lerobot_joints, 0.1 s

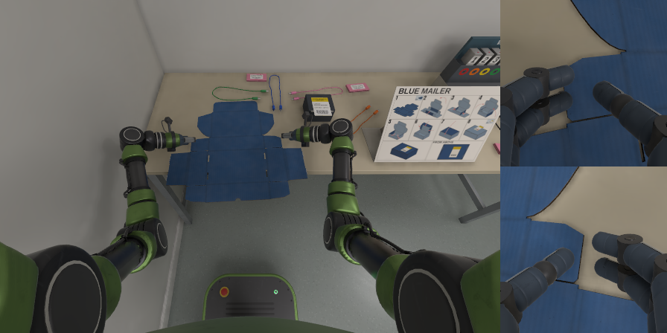R joints 10 22 75 66 -87 57, 704 -162 853, 56 37 -74, 26 -93 -27, 15, tips 0 -16 145, 12 15 146, -12 16 146. L joints 20 20 78 67 -91 56, 683 257 851, 59 -31 -74, -16 -95 27, 15, tips 0 16 146, 12 -16 147, -12 -16 146. Torso joints 585. Base. Head 0 58. Camera 104 0 1576, 53 0 -85, 0 -100 0
{"right_j1.pos": 10.0, "right_j2.pos": 22.4, "right_j3.pos": 74.9, "right_j4.pos": 66.3, "right_j5.pos": -86.7, "right_j6.pos": 57.2, "right_grip.pos": 12, "right_thumb_x.pos": 0.0, "right_thumb_y.pos": -16.3, "right_thumb_z.pos": 145.5, "right_index_x.pos": 11.5, "right_index_y.pos": 15.3, "right_index_z.pos": 146.5, "right_middle_x.pos": -11.5, "right_middle_y.pos": 15.7, "right_middle_z.pos": 146.4, "left_j1.pos": 19.8, "left_j2.pos": 20.2, "left_j3.pos": 78.0, "left_j4.pos": 66.5, "left_j5.pos": -90.7, "left_j6.pos": 56.4, "left_grip.pos": 12, "left_thumb_x.pos": 0.0, "left_thumb_y.pos": 16.2, "left_thumb_z.pos": 145.8, "left_index_x.pos": 11.5, "left_index_y.pos": -15.8, "left_index_z.pos": 146.6, "left_middle_x.pos": -11.5, "left_middle_y.pos": -15.7, "left_middle_z.pos": 146.4, "t1.pos": 585.1, "forward.pos": 0.0, "left.pos": 0.0, "turn_left.pos": 0.0, "pan.pos": 0.0, "tilt.pos": 58.0}

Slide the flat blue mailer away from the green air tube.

{"right_j1.pos": 9.9, "right_j2.pos": 22.4, "right_j3.pos": 74.8, "right_j4.pos": 66.3, "right_j5.pos": -86.5, "right_j6.pos": 57.1, "right_grip.pos": 12, "right_thumb_x.pos": 0.0, "right_thumb_y.pos": -16.6, "right_thumb_z.pos": 145.6, "right_index_x.pos": 11.5, "right_index_y.pos": 15.6, "right_index_z.pos": 146.6, "right_middle_x.pos": -11.5, "right_middle_y.pos": 15.5, "right_middle_z.pos": 146.5, "left_j1.pos": 19.8, "left_j2.pos": 20.2, "left_j3.pos": 77.8, "left_j4.pos": 66.5, "left_j5.pos": -90.7, "left_j6.pos": 56.3, "left_grip.pos": 12, "left_thumb_x.pos": 0.0, "left_thumb_y.pos": 16.4, "left_thumb_z.pos": 145.9, "left_index_x.pos": 11.5, "left_index_y.pos": -15.7, "left_index_z.pos": 146.6, "left_middle_x.pos": -11.5, "left_middle_y.pos": -16.1, "left_middle_z.pos": 147.1, "t1.pos": 585.1, "forward.pos": 0.3, "left.pos": -0.2, "turn_left.pos": 0.0, "pan.pos": 0.0, "tilt.pos": 58.0}
